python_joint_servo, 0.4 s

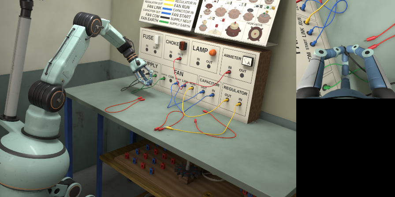R joints -17 22 85 -51 67 -77, 571 -8 89, 24 -63 -74, -36 65 -67, 6, tips 0 -11 143, 10 4 145, -11 5 146. Torso joints 101. Base. Camera -693 -1259 630, 67 66 -34, 72 -69 7
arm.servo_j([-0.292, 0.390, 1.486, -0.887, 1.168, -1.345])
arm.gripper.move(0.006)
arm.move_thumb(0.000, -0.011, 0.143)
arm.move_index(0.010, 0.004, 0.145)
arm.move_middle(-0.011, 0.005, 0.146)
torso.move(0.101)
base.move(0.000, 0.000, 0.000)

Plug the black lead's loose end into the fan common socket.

arm.servo_j([-0.274, 0.317, 1.757, -1.414, 0.903, -1.442])
arm.gripper.move(0.000)
arm.move_thumb(0.000, -0.010, 0.143)
arm.move_index(-0.009, 0.002, 0.136)
arm.move_middle(0.008, 0.001, 0.136)
